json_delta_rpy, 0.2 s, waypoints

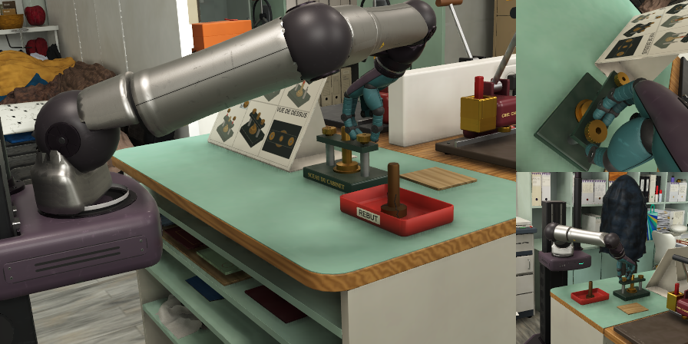R 613 118 111, 2 -2 -100, -23 97 -2, 31, tips 15 24 124, 24 70 125, 7 70 125, -10 41 66, -22 39 59. Camera -53 -908 382, 38 89 -27, 91 -41 -7

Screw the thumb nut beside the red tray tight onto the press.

{"arm": {"position": {"x": -1.9, "y": 0.7, "z": -2.0}, "rotation": {"roll": 0.6, "pitch": 1.0, "yaw": 17.5}, "thumb": {"thumb_x": -0.1, "thumb_y": 0.1, "thumb_z": 0.0}, "middle": {"middle_x": -0.5, "middle_y": -0.3, "middle_z": 0.1}, "ring": {"ring_x": 0.0, "ring_y": 0.0, "ring_z": 0.2}, "little": {"little_x": 0.5, "little_y": 0.0, "little_z": -0.5}}}
